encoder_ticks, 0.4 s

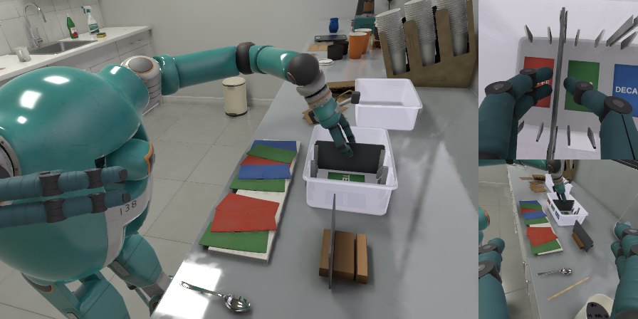R joints 26 58 57 130 127 -87 66, 308 -273 293, 41 87 -29, 91 -34 25, 126, tips 0 -75 146, 12 74 147, -12 74 147. L joints 87 69 -57 104 -116 82 -33, 605 257 72, 49 8 -87, 4 -100 -7, 12, tips 0 15 145, 12 -14 146, -12 -15 146. Torso joints 439. Base. Camera 575 -499 482, -28 81 -51, 96 29 -8
2345,2713,2699,3528,3496,1055,2797,126,0,-75,146,12,74,147,-12,74,147,3040,2831,1397,3233,729,2986,1670,12,0,15,145,12,-14,146,-12,-15,146,439,0,0,2048

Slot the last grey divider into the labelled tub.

2345,2713,2699,3528,3496,1055,2797,126,0,-75,146,12,74,147,-12,74,147,3073,2840,1416,3227,770,3008,1627,13,0,15,145,12,-15,146,-12,-15,146,439,0,0,2048
